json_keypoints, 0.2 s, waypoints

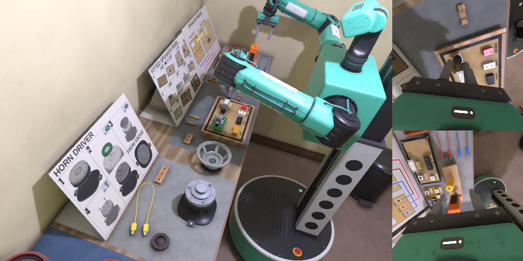R 404 -521 256, -1 0 -100, -100 -2 1, 58. L 476 -156 81, 1 1 -100, -87 49 0, 30. Base. Camera 371 1124 950, 14 -73 -67, -95 -29 12
{"right": {"points": [404.4, -521.2, 375.6, 442.5, -520.1, 255.4, 364.7, -521.4, 255.9]}, "left": {"points": [475.5, -157.1, 200.9, 454.7, -144.1, 80.8, 498.1, -168.7, 81.0]}, "base": [0.0, 0.0, 0.000]}

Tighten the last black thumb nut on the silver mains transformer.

{"right": {"points": [404.5, -521.5, 375.5, 442.6, -520.4, 255.2, 364.8, -521.7, 255.8]}, "left": {"points": [475.5, -156.6, 197.7, 451.5, -155.3, 77.5, 501.2, -158.0, 77.9]}}
